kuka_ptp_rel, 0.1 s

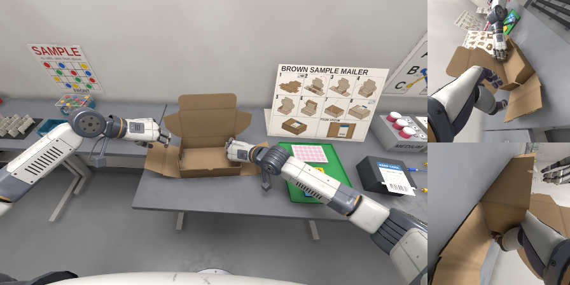R joints 35 36 -61 98 38 -28 -55, 589 -57 21, 79 3 -61, -6 100 -3, 0, tips 15 43 121, 19 55 125, 4 55 124, -12 55 121, -28 54 109. L joints 25 58 -28 113 84 -57 -55, 509 223 133, 36 -7 -93, -18 97 -14, 38, tips 15 -21 124, 24 -74 125, 6 -73 125, -10 -40 66, -22 -40 59. Torso joints 713. Base. Head 3 50. Camera 125 6 620, 64 4 -77, 6 -100 0

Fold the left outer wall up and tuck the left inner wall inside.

R: PTP_REL {A1 0.00, A2 -0.07, A3 0.01, A4 -0.02, A5 -0.07, A6 -0.07, A7 0.02}
L: PTP_REL {A1 -4.08, A2 1.97, A3 3.35, A4 -2.88, A5 7.29, A6 0.02, A7 -6.01}
L: GRIP(42.7)
L: SET_index({index_x 0.0, index_y -1.0, index_z 0.0})
L: SET_middle({middle_x 0.0, middle_y -1.2, middle_z 0.0})
